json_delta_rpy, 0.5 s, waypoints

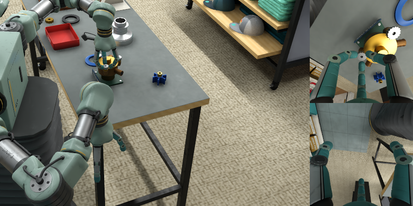R 386 -235 190, 0 0 -100, 0 100 0, 142, tips 0 -82 147, 71 41 147, -71 41 147. L 369 365 111, 0 0 -100, -21 98 0, 25, tips 0 21 147, 17 -10 146, -19 -10 146. Base. Camera 478 -1132 1162, 6 76 -64, 100 -3 5

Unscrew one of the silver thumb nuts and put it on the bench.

{"right": {"position": {"x": 0.0, "y": -0.3, "z": 0.1}, "rotation": {"roll": 0.0, "pitch": -0.1, "yaw": 0.0}}, "left": {"position": {"x": 0.0, "y": 0.1, "z": 0.0}, "rotation": {"roll": 0.3, "pitch": 0.0, "yaw": -77.2}, "grip": 0.18, "thumb": {"thumb_x": 0.0, "thumb_y": 0.7, "thumb_z": -0.4}, "index": {"index_x": 1.5, "index_y": -1.3, "index_z": 0.7}, "middle": {"middle_x": -0.5, "middle_y": -0.5, "middle_z": 0.0}}, "base": {"forward": -0.1, "left": 0.2, "turn_left": 0.0}}
